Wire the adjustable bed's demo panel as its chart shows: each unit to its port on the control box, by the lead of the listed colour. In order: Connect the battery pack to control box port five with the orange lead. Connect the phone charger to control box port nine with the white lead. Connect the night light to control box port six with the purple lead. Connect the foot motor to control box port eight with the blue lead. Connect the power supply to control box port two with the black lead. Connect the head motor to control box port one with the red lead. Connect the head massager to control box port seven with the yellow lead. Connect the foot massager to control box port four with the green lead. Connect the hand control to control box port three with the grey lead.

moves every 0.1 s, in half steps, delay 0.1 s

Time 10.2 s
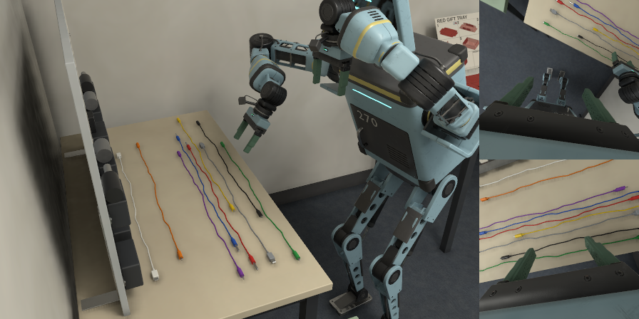C532 R493715622446582480466500594096e514654708 L559638563496600496445501583096e607611511

R499502499500500500490 L515588420489494515490
L515586423489494515500
R500500500500500500489 L516588422489494515489
L515588420488494513500
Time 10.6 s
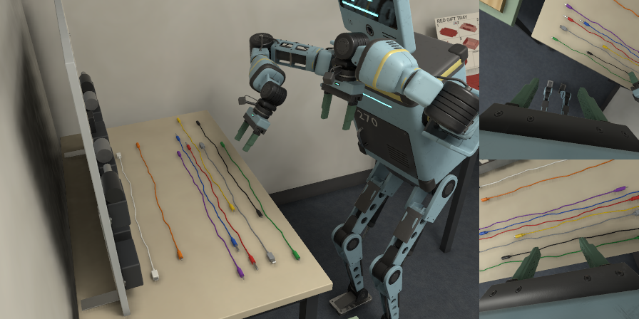C532 R493715621446582480466500594076e514654707 L562658546485598488441501581076e619620496

R500500500501500501490 L515586420488496513490e558550454
L515588420489496515500
R500500500500500500490 L518588420489494515490
L516584422489494515500
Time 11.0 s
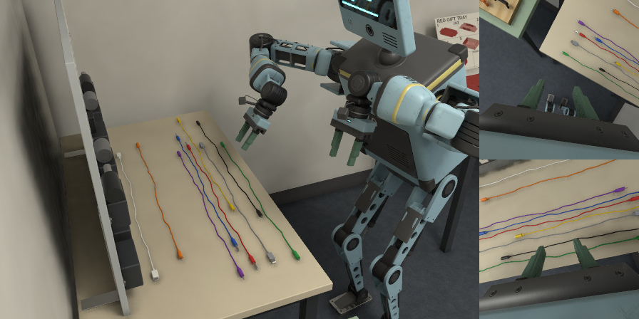C532 R493715621446582480465500594055e514654707 L565678528475594479438501579055e632633485

R500500500500500500490 L516586422488494516490
L516586422486494515500
R500500500500500500491 L515584423488494513491e569552484
L515582426489496515500e570546492
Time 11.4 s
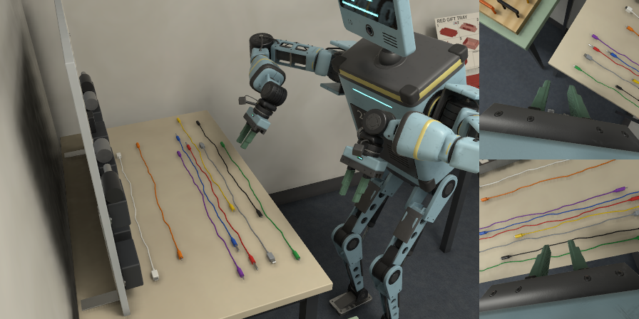C532 R493715621446582480465500594035e514654707 L569697511466589469434501575035e647647478

R500500500500500500497 L514576431491496514497
L510556448492496509500
L505534466494496505500
L502514485497498503500
